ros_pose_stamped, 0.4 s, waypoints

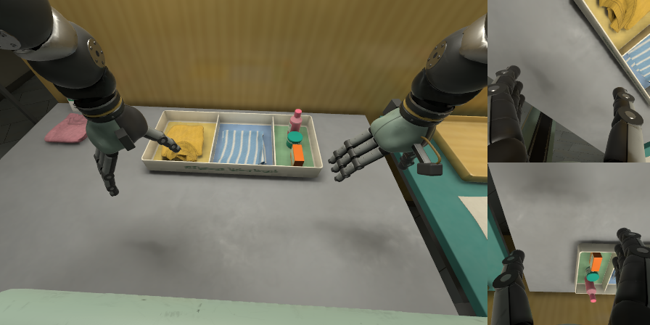R 408 -258 207, 6 0 -100, -10 99 -1, 126, tips 0 -75 145, 23 74 147, 0 74 147, -23 74 147. L 387 234 210, 5 0 -100, 66 -75 3, 126, tips 0 76 145, 23 -74 146, 0 -74 147, -23 -75 146. Base. Head 3 52. Camera 128 4 560, 61 3 -79, 5 -100 0
right_pose: {position: {x: 0.4084, y: -0.2583, z: 0.2068}, orientation: {x: -0.050, y: 0.998, z: -0.002, w: 0.029}}
right_gripper: {position: 0.1261}
right_thumb: {thumb_x: 0.0000, thumb_y: -0.0755, thumb_z: 0.1449}
right_index: {index_x: 0.0230, index_y: 0.0739, index_z: 0.1467}
right_middle: {middle_x: 0.0000, middle_y: 0.0741, middle_z: 0.1466}
right_ring: {ring_x: -0.0230, ring_y: 0.0742, ring_z: 0.1465}
left_pose: {position: {x: 0.3867, y: 0.2344, z: 0.2096}, orientation: {x: 0.935, y: 0.353, z: 0.021, w: 0.009}}
left_gripper: {position: 0.1261}
left_thumb: {thumb_x: 0.0000, thumb_y: 0.0755, thumb_z: 0.1452}
left_index: {index_x: 0.0230, index_y: -0.0740, index_z: 0.1465}
left_middle: {middle_x: 0.0000, middle_y: -0.0742, middle_z: 0.1466}
left_ring: {ring_x: -0.0230, ring_y: -0.0745, ring_z: 0.1462}
base: {forward: 0.0000, left: 0.0000, turn_left: 0.000}
head: {pan: 0.051, tilt: 0.907}

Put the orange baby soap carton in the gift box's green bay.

right_pose: {position: {x: 0.4018, y: -0.2640, z: 0.2085}, orientation: {x: -0.049, y: 0.998, z: -0.002, w: 0.026}}
right_gripper: {position: 0.1259}
right_thumb: {thumb_x: 0.0000, thumb_y: -0.0753, thumb_z: 0.1450}
right_index: {index_x: 0.0230, index_y: 0.0737, index_z: 0.1468}
right_middle: {middle_x: 0.0000, middle_y: 0.0745, middle_z: 0.1461}
right_ring: {ring_x: -0.0230, ring_y: 0.0741, ring_z: 0.1466}
left_pose: {position: {x: 0.3853, y: 0.2353, z: 0.2103}, orientation: {x: 0.935, y: 0.353, z: 0.020, w: 0.007}}
left_thumb: {thumb_x: 0.0000, thumb_y: 0.0754, thumb_z: 0.1453}
left_index: {index_x: 0.0230, index_y: -0.0736, index_z: 0.1464}
left_middle: {middle_x: 0.0000, middle_y: -0.0733, middle_z: 0.1468}
left_ring: {ring_x: -0.0230, ring_y: -0.0744, ring_z: 0.1463}
base: {forward: 0.0001, left: 0.0001, turn_left: 0.000}
head: {pan: 0.061, tilt: 0.905}
